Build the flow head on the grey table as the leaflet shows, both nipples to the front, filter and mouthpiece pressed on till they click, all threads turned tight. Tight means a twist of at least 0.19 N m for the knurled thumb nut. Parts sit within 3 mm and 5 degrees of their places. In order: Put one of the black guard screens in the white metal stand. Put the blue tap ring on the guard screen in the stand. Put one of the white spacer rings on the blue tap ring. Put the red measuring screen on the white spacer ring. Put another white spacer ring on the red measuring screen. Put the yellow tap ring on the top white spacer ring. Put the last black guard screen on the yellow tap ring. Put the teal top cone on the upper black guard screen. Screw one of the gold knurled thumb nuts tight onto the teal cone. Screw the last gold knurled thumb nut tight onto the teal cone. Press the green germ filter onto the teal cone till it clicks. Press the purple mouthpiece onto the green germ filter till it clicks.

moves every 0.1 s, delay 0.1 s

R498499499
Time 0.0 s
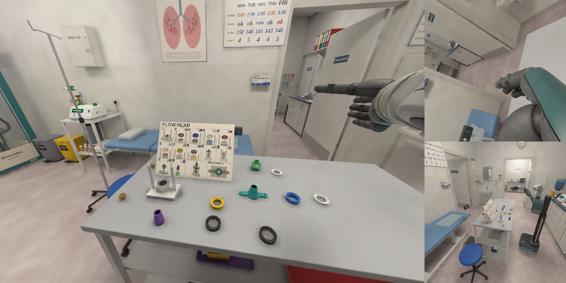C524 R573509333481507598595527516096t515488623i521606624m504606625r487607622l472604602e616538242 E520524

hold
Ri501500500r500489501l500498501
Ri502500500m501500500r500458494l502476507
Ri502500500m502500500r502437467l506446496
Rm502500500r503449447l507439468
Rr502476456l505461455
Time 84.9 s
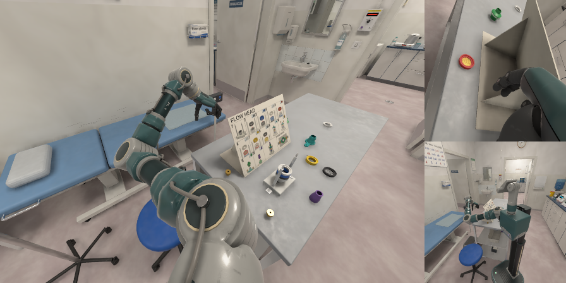C542 R495592401500600500596500530089t515495624i524599625m506599625r490540566l478539559e443581324 E417541

R501519499e502520502
R501519499e501519502
R501520498e501521502
R501522498e501523502
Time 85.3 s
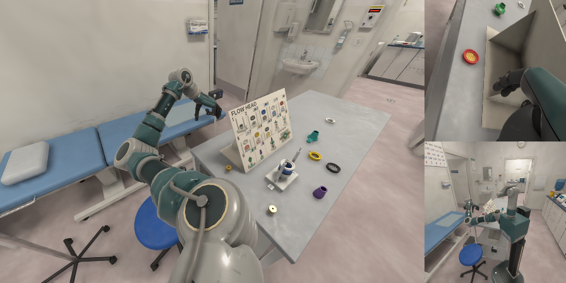C542 R495592401500600500596500530089t515495624i524599625m506599625r490540566l478539559e443581324 E417541

R501522499e502523502
R501521499e502522502
R501521499e501521502
R501521498e501522501
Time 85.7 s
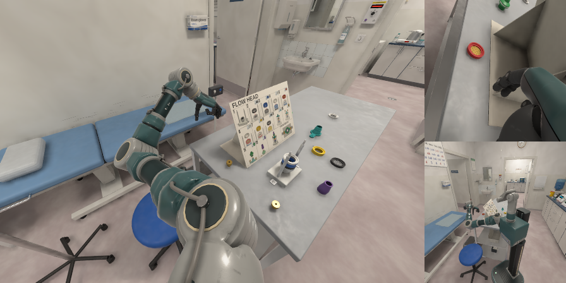C542 R495592401500600500596500530089t515495624i524599625m506599625r490540566l478539559e443581324 E417541

R501520498e501521502
R501522499e502523502
R501522499e502523502
R501522499e501522501
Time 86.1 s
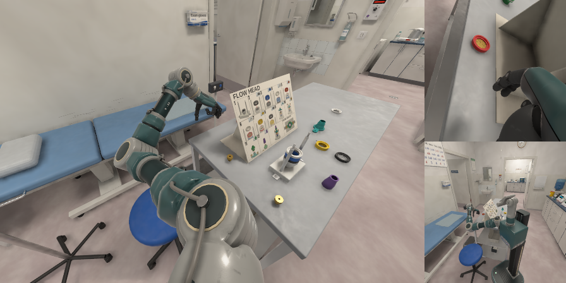C542 R495592401500600500596500530089t515495624i524599625m506599625r490540566l478539559e444581324 E417541

R501518499e501520502
R501514499e501518503
R501508499e502512503
hold
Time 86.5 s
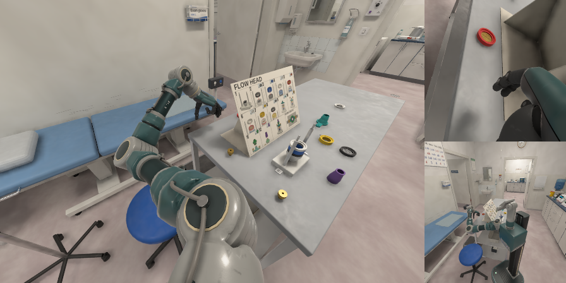C542 R495590401500600500596500529089t515495624i524599625m506599625r490540566l478539559e444580324 E417541

hold
hold
hold
R511502506
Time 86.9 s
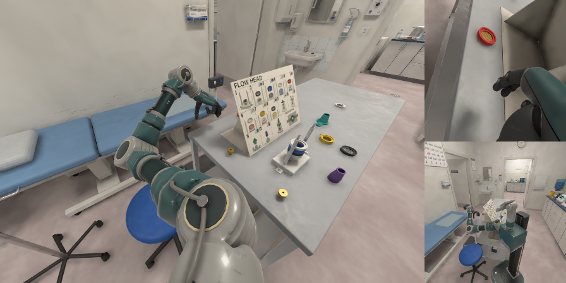C542 R495591401500600500596500529089t515495624i524599625m506599625r490540566l478539559e444580324 E417541

R523503513
R534503519
R537503521
R538504522
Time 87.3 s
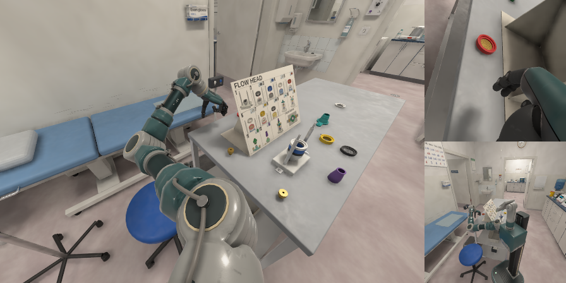C542 R507592408500600500596500530089t515495624i524599625m506599625r490540566l478539559e451579332 E417541

R537504522
R537503522
R538503522
R538504522
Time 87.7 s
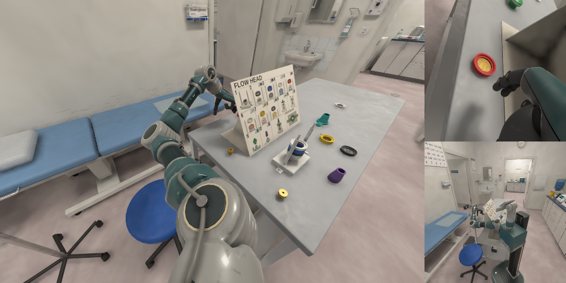C542 R522594418500600499596500530089t515495624i524599625m506599625r490540566l478539559e462575341 E417541

R538504522
R537503522
R536503521
R530502517
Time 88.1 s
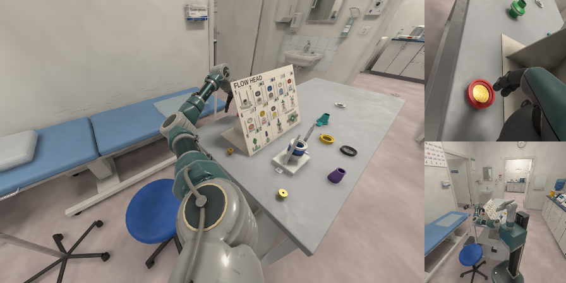C542 R537596427500600499596500530089t515495624i524599625m506599625r490540566l478539559e477571348 E417541

R523502512
R514501507
R508500504500499499500
hold
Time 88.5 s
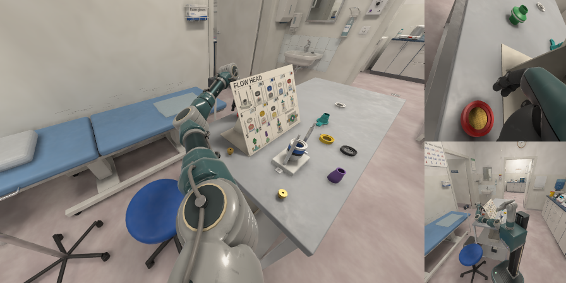C542 R544596432500600500595500530089t515495624i524599625m506599625r490540566l478539559e484569351 E417541

hold
hold
R501505499t500506500i500494500m500495500
R502510500
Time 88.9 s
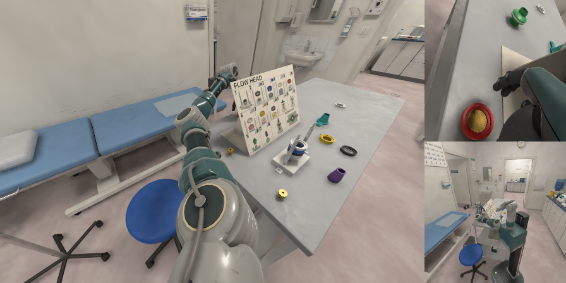C542 R544597432500600500595500530086t515496624i524597625m506598625r490540566l478539559e484569351 E417541

R502514500i500494500m500495500
R501515500t499505500i500495500m500495500
R501515500t499502500i500498500m500499500
R500514499t500507500i500496500m500497500r500500499l501500499
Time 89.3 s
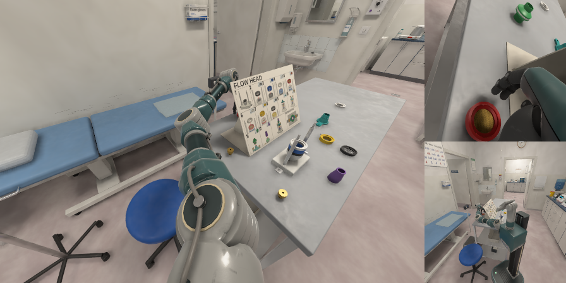C542 R545603433500600499595500530073t515503624i523590625m506591625r490540566l478539559e484571351 E417541

R500510499t500501500i500498500m500499500r500501500l501500500
R500506498t500505500i500496500m500497500r500500499
Rt500499500i500501500r500500501
Ri500501500
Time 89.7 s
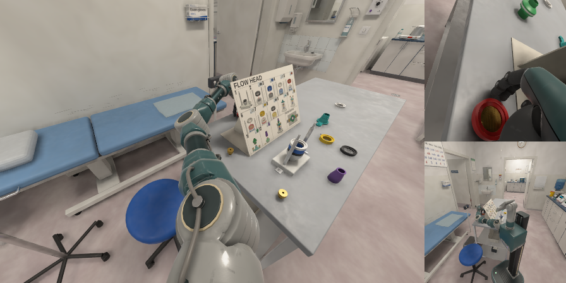C542 R545607433500600500595500530067t515506624i523587625m506589625r490540566l479539559e484572350 E417541

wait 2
Rt500503500i500496500m500497500
R500500499t500509500i500491500m500492500
Rt500512500i500487500m500488500
Rt500512500i500488500m500488500
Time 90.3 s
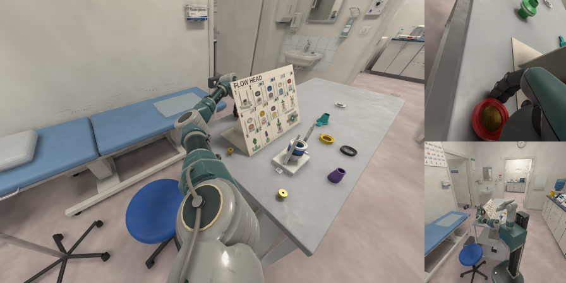C542 R545607433501600500595500530054t515512624i524580625m506582625r490540566l479539559e484572350 E417541

Rt500509500i500495500m500495500
Rt500501500i499500500m501500500
Rt501506499i500498499m500499499r500500498l500500499
Rt501511499i500495500m500496499r500500497l500500497
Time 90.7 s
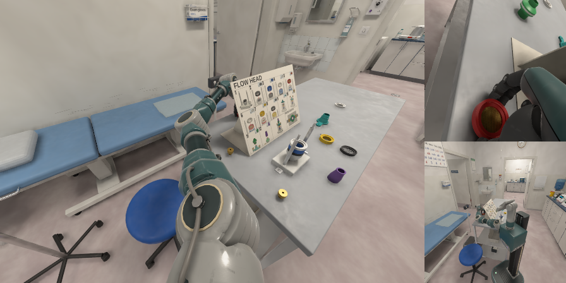C542 R545607433501600499595500530051t515513625i523578625m506579625r490540566l479539559e484572350 E417541

hold
Rt501512499i499493500m500494499r500500497
Rm500493499r500500497l501500498
Ri499493499l501501498
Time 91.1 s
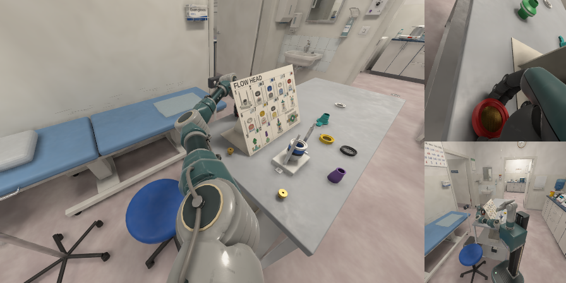C542 R545607433501600500595500530049t515514624i524578626m506579625r490540562l479539556e484572350 E417541

Rr500500497l501501498
R500498498m500494499r500500497l500500498
R499487498
R497475496r500501497l500500498
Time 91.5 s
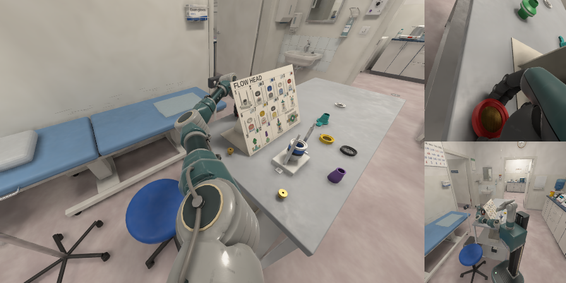C542 R544605433501600500595500531049t515514625i524578626m506578625r491540559l479540553e484572350 E417541

R487472488
R474477480e474500493
R462485475t501512499r499501499l500501499
R457491472
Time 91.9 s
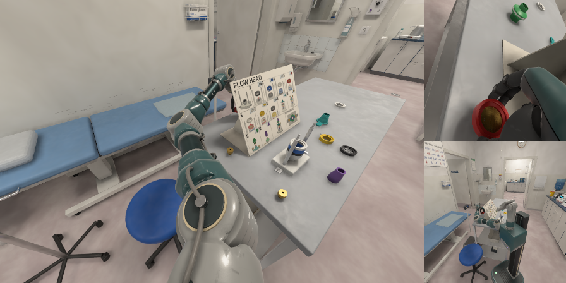C542 R535596426501600500595500530049t515514625i524578626m506578625r490541557l479540552e474572347 E417541

R456494471
R457495470r500502499l500501499
R457495470
R456495470
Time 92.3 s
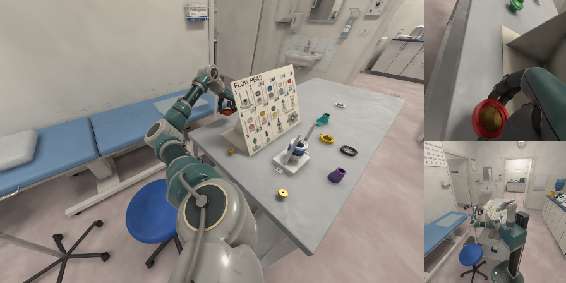C542 R517593415501600500595499530049t515514625i524578626m506578625r490543556l478542551e458577338 E417541

R457494470
R458495471
R464496475
R471496480
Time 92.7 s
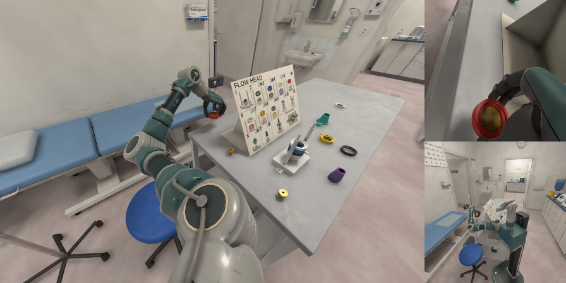C542 R500591404501600500595499530049t515514625i524578626m506578625r490543556l478542551e446581327 E417541

R484497488
R495499495
hold
R501500500500500501500
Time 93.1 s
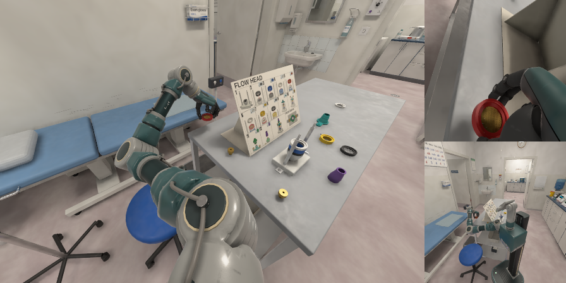C542 R495591401501600500595499530049t515514625i524578626m506578625r490543556l478542551e444581324 E417541

R501499499
R501497498e499494501
R501492498e499490500
R500487499e501486501
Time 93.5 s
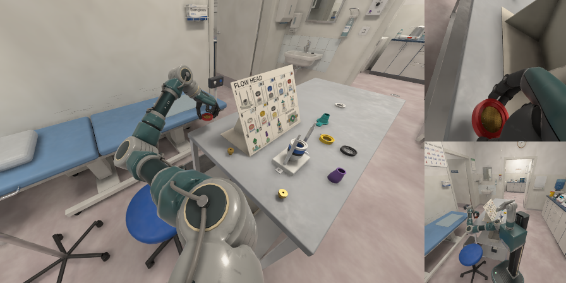C542 R495591401500600500595500530049t515514625i524578626m506578625r490543556l478542551e443580324 E417541

R501482499e502483502
R501478499e501479502
R501473499e501476503
R501474499e502477503
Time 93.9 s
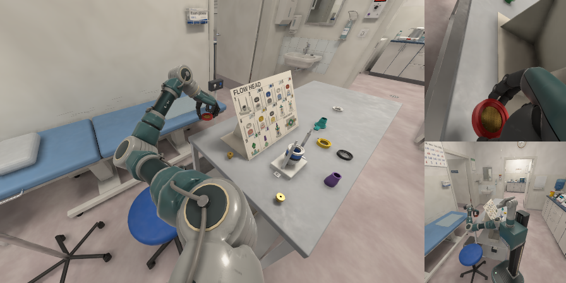C542 R495590401500600500595500530049t515514625i524578626m506578625r490543556l478542551e443579324 E417541

R501477499e502479502
R501479499e501479501
R501478499e501479501
R501479498e501479501
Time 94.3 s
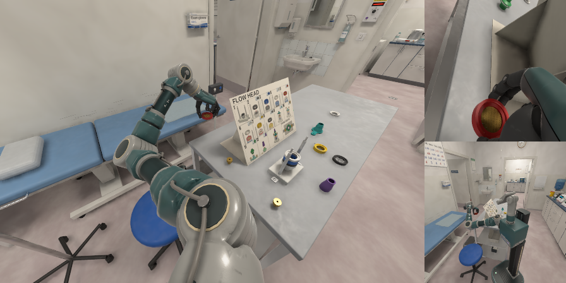C542 R495589401500600500595500530049t515514625i524578626m506578625r490543556l478542551e443579325 E417541

R501478498e502479501
R501477499e501478501
R501477499e501478502
R501479499e501480502
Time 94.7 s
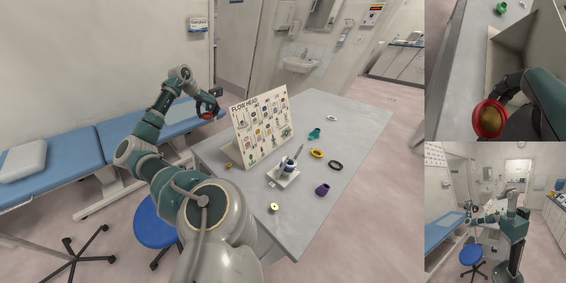C542 R495589401500600500595500530049t515514625i524578626m506578625r490543556l478542551e443579325 E417541

R501481499e502482501
R501479499e502480501
R501478498e501478501
R501477498e501478501
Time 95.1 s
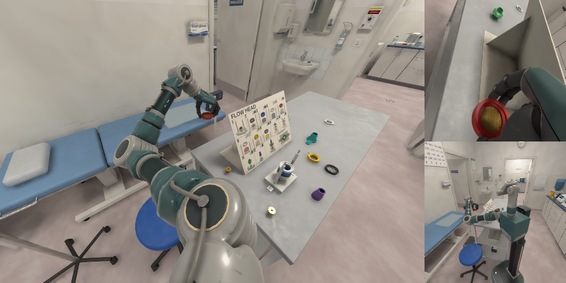C542 R495589401500600500595500530049t515514625i524578626m506578625r490543556l478542551e443579324 E417541

R501477498e501478502
R501479499e502480502
R501480499e502480501
R501478499e502478501
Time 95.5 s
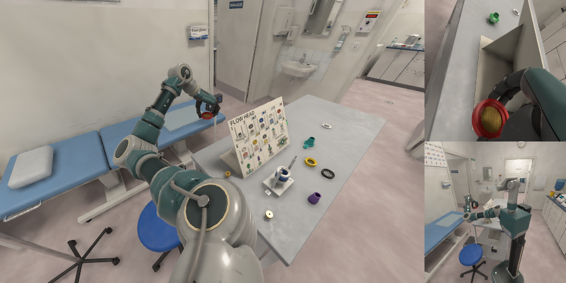C542 R495589401500600500595500530049t515514625i524578626m506578625r490543556l478542551e443579324 E417541

R501476498e501476501
R501475498e501476502
R501477498e501478502
R501480499e502481502
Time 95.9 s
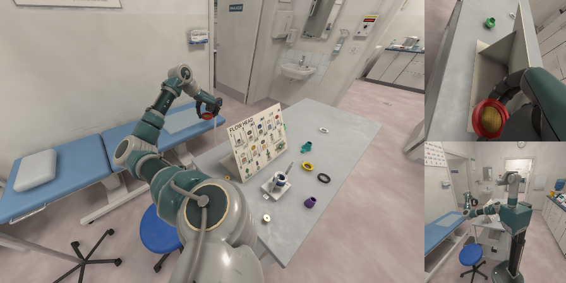C542 R495589401500600500595500530049t515514625i524578626m506578625r490543556l478542551e443579324 E417541

R501485499e502483500
R501490499e501488499
hold
hold
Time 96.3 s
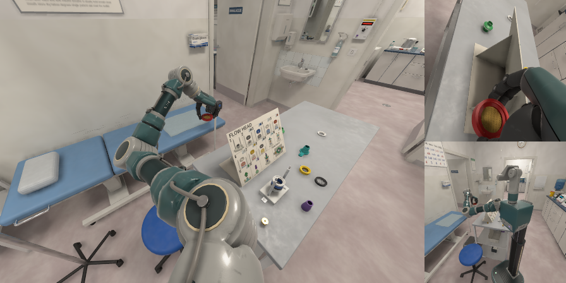C541 R495591401500600500595500530049t515514625i524578626m506578625r490543556l478542551e443580324 E417541

hold
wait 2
R500498498
R496496499500499500500
R488492501500496500500e502501502
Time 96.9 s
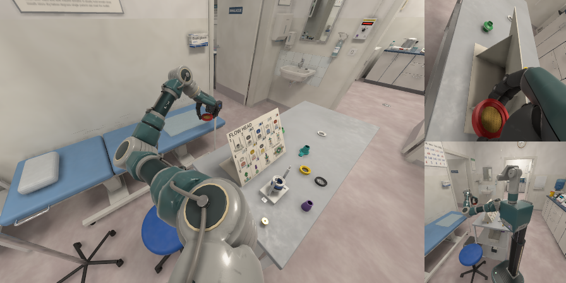C542 R495591401500600500595500530049t515514625i524578626m506578625r490543556l478542551e443580324 E417541

R478487502500493500500e502502501
R467483502500490500500e501503500
R454480500500487500500e499503497
R440480496500482500500e497506494
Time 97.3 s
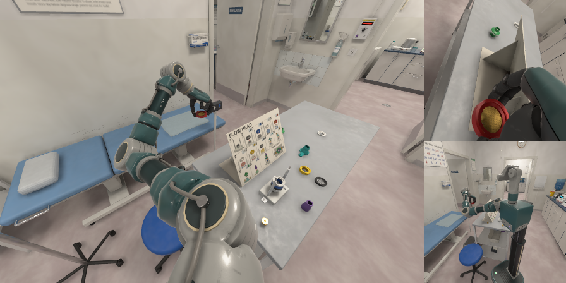C542 R484586402500600500591500541049t515514625i524578626m506578625r490543556l478542551e443581323 E417541

R426482489500477501500e494509488
R411488479500472501500e492514483
R398496465500467501500e491520476
R388509448500462501500e492529468
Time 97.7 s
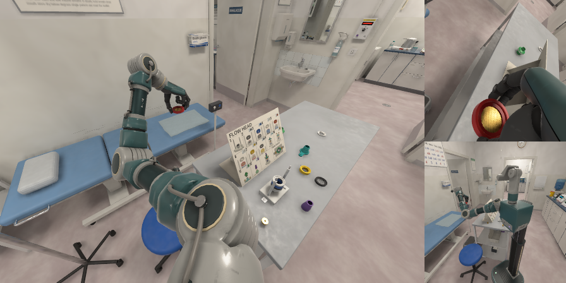C542 R451580397501600500572500569049t515514625i524578626m506578625r490543556l478542551e440587315 E417541

R386522429500459501500e495537460
R392536411500457501500e502545455
R406546397500457501500e510549453
R425551390499459501500e518550454
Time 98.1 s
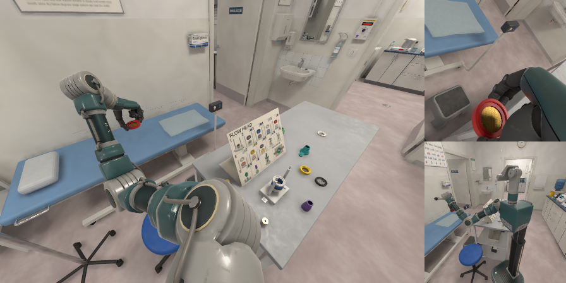C541 R406591367502600501523499597049t515514625i524578626m506578625r490543556l478542551e441605298 E417541

R445551391499462502500e524545458
R463548397498467502500e527539464
R477542407498472501500e527533470
R488535419499476501500e525526476
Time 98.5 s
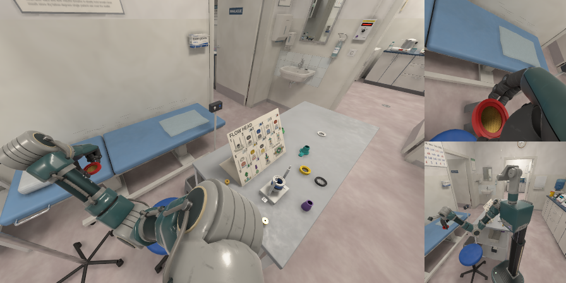C541 R385612325501600501473500596049t515514625i524578626m506578625r490543556l478542551e451622283 E417541

R494528432499481501500e523520481
R499521446499485501500e518514486
R501514461499489501500e513510491
R502509476499493501500e508506494
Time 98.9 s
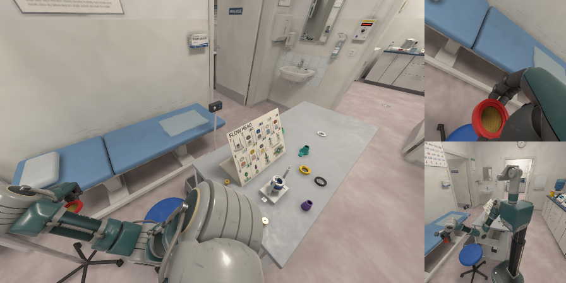C541 R382623299501600501449500586049t515514625i524578626m506578625r490543556l478542551e459628277 E417541

R501503489e503502497
hold
R501499499
hold
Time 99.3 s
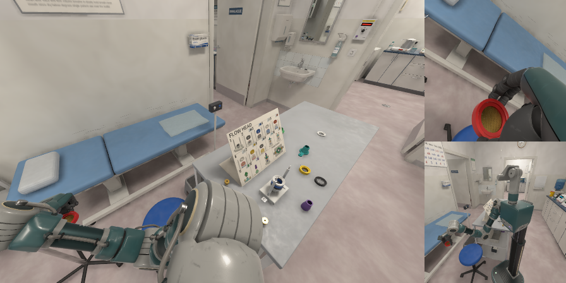C541 R382624295500600500446500584049t515514625i524578626m506578625r490543556l478542551e460629276 E417541

hold
hold
hold
R501499500
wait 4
R499497497500499500500
R496494494500497500500
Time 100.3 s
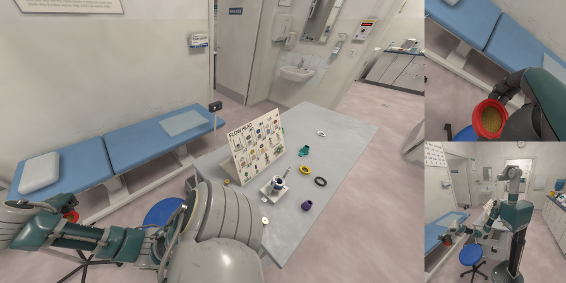C541 R382624295500600500446500584049t515514625i524578626m506578625r490543556l478542551e459629276 E417541

R491490490500495500500e489493504
R486485485500493500500e485489507
R481479481500491500500e480484507
R478475474500488500500e476481506
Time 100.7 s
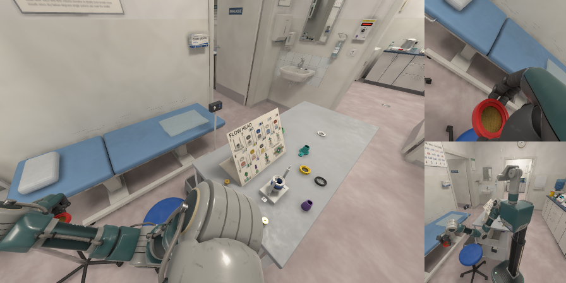C541 R378620291500600500439501579049t515514625i524578626m506578625r490543556l478542551e454625278 E417541

R476471468500485500500e473477507
R474467462500483500500e471472507
R474462455500480501500e469467506
R476460446499477501500e468463505
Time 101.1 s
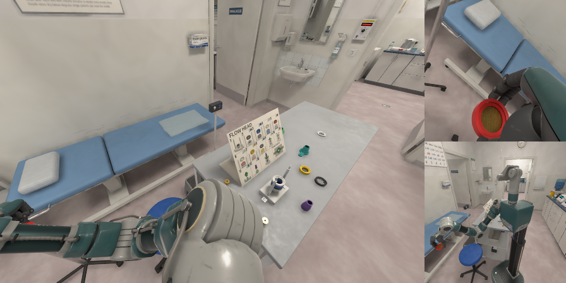C541 R367608278501600500423501564049t515514625i524578626m506578625r490543556l478542551e442614281 E417541

R479461439499474501500e469460506
R484464435499472501500e473459506
R491470434500472501500e477459507
R498478435499472500500e481460510
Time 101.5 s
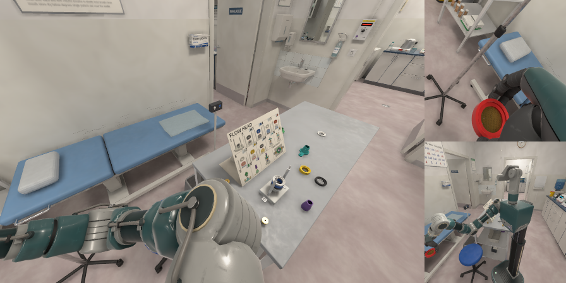C541 R359593254500600500405500532049t515514625i524578626m506578625r490543556l478542551e431597283 E417541

R504488438499472500500e485462514
R509497443499473500500e490465518
R513506452499475500500e494469521
R516514462498479500500e497470524
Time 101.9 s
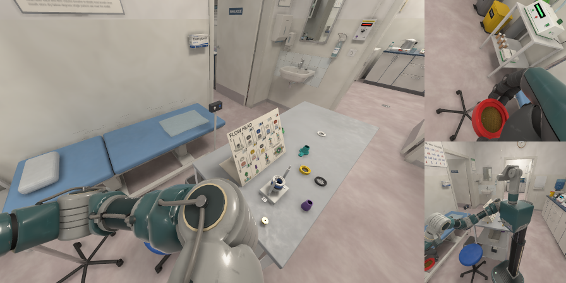C541 R360589230500600501400501495049t515514625i524578626m506578625r490543556l478542551e426582289 E417541

R517520474498483500500e500473527
R516524484498486500500e503475528
R515526494499489500500e505475528
R514525501499492500500e506475526
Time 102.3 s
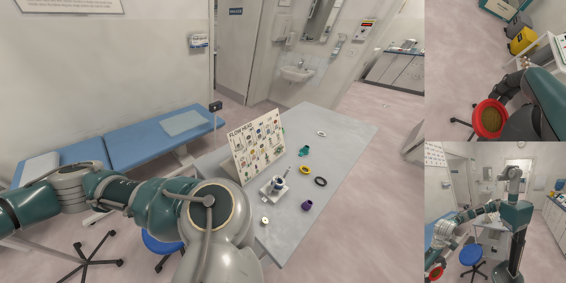C541 R366597221500600500404500472049t515514625i524578626m506578625r490543556l478542551e426570300 E417541

R513524507499495500500e508478526
R511522512e508481522
R509518515e508483519
R508515515499501500500e508484517
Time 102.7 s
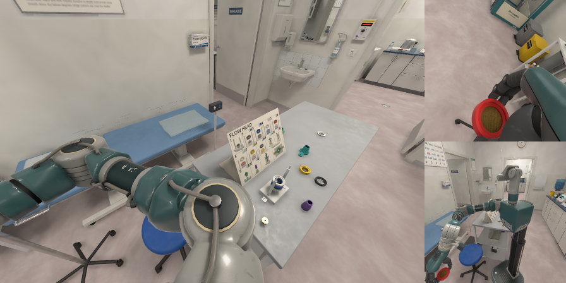C541 R370607225500600500406500466049t515514625i524578626m506578625r490543556l478542551e429562309 E417541

R506512513500502500500e507486514
R505509512500502500500e505488510
R504505509500502500500e504492507
R503503505e503493504
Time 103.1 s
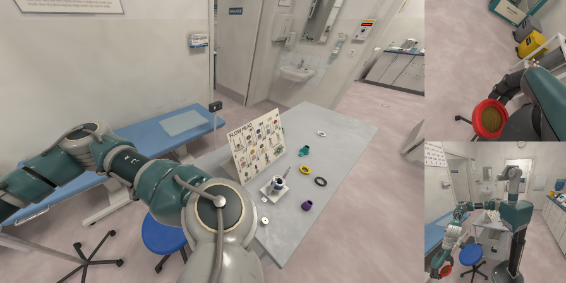C541 R372611231500600499405500469049t515514625i524578626m506578625r490543556l478542551e432557314 E417541

Re501498502
R501500500
hold
hold
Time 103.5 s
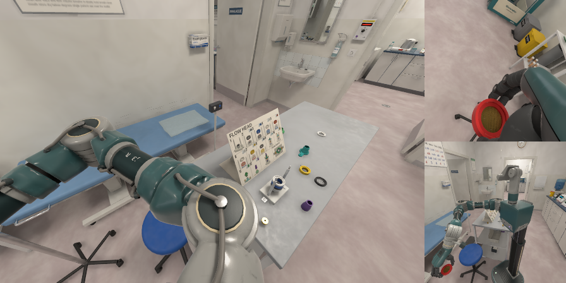C541 R372613232500600499405500469049t515514625i524578626m506578625r490543556l478542551e432556315 E417541

hold
B496503495
B487511483
B475523467
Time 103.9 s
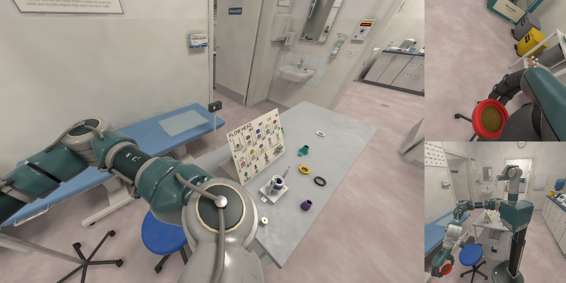C542 R373613231500600499405500469049t515514625i524578626m506578625r490543556l478542551e434556314 E417541

B464532454
B459537447
R502499497 B459537447
B464533453
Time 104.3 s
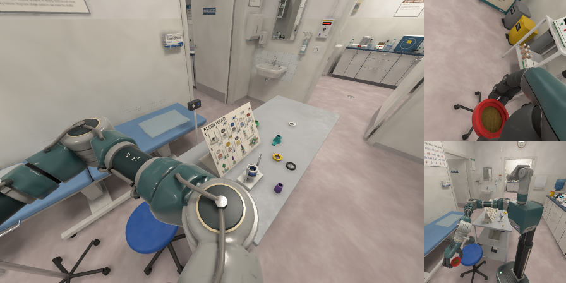C541 R373612231499600500405499469049t515514625i524578626m506578625r490543556l478542551e431556314 E417541

B473525465
B486513481
B493502491
B489492488
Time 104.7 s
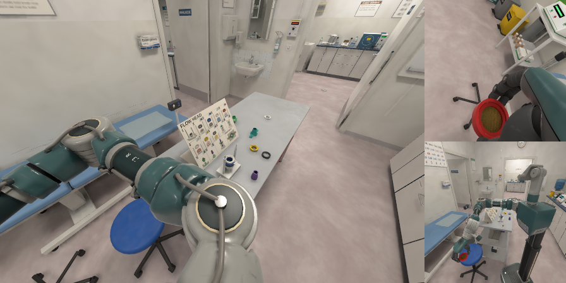C541 R372613232500600500405500469049t515514625i524578626m506578625r490543556l478542551e431557316 E417541

B476486475
B461481462
B449478452
B442475445
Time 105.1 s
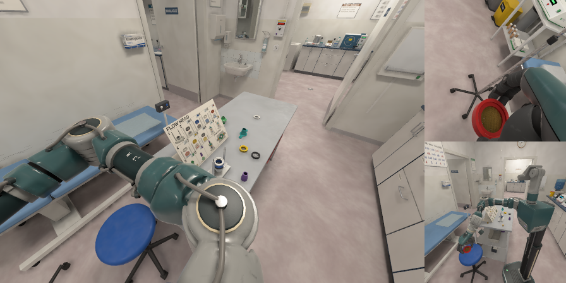C541 R374612232500600499405500469049t515514625i524578626m506578625r490543556l478542551e434556315 E417541

B440474441
B441475442
B445477447
B453480454
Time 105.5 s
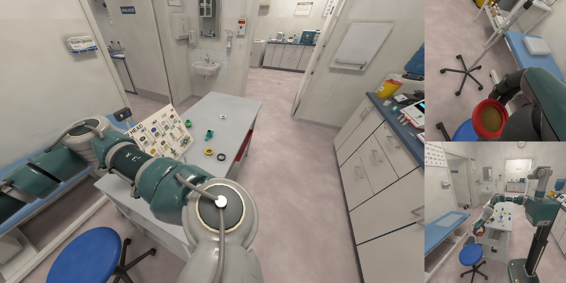C542 R372612231500600499405500469049t515514625i524578626m506578625r490543556l478542551e432556313 E417541

B463483463
B475488474
B488494488
B497497497
